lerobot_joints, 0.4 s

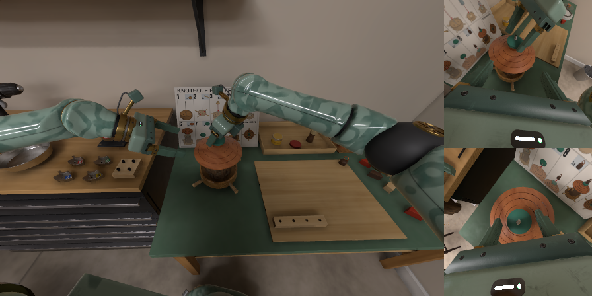R joints 94 7 -83 80 104 -81 -148, 534 105 224, 21 42 -88, 90 -43 1, 70. L joints 103 80 -100 128 -84 38 -32, 451 207 261, 43 -71 -56, -86 -51 -2, 100. Torso joints 333. Base. Camera 149 16 553, 71 13 -70, 18 -98 0
{"right_j1.pos": 93.8, "right_j2.pos": 6.7, "right_j3.pos": -82.7, "right_j4.pos": 80.1, "right_j5.pos": 103.9, "right_j6.pos": -80.9, "right_j7.pos": -147.8, "right_grip.pos": 64, "left_j1.pos": 103.3, "left_j2.pos": 80.5, "left_j3.pos": -99.7, "left_j4.pos": 127.8, "left_j5.pos": -83.5, "left_j6.pos": 37.8, "left_j7.pos": -32.3, "left_grip.pos": 90, "t1.pos": 333.3, "forward.pos": 0.0, "left.pos": 0.0, "turn_left.pos": 0.0}

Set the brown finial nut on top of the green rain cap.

{"right_j1.pos": 96.6, "right_j2.pos": 16.5, "right_j3.pos": -80.5, "right_j4.pos": 89.9, "right_j5.pos": 109.2, "right_j6.pos": -84.7, "right_j7.pos": -146.2, "right_grip.pos": 64, "left_j1.pos": 103.3, "left_j2.pos": 80.4, "left_j3.pos": -99.7, "left_j4.pos": 127.8, "left_j5.pos": -83.6, "left_j6.pos": 37.8, "left_j7.pos": -32.1, "left_grip.pos": 90, "t1.pos": 333.4, "forward.pos": 0.1, "left.pos": 0.0, "turn_left.pos": 0.0}
